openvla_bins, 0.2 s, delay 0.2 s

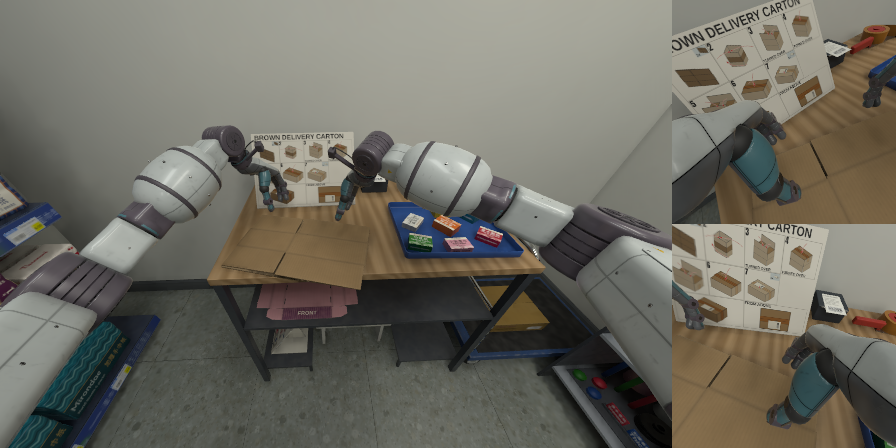R 20 -51 760, -34 82 47, 19 -42 88, 82, tips 21 7 154, 29 109 155, 6 109 155. L -208 -82 796, 26 89 37, -20 43 -88, 83, tips 21 -6 153, 30 -109 154, 6 -110 154. Base. Camera 536, 0 -79 -61

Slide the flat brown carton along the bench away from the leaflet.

129 137 143 128 128 128 177 128 128 128 128 128 128 128 128 128 130 137 143 128 128 128 178 128 128 128 128 128 128 128 128 128 128 128 128
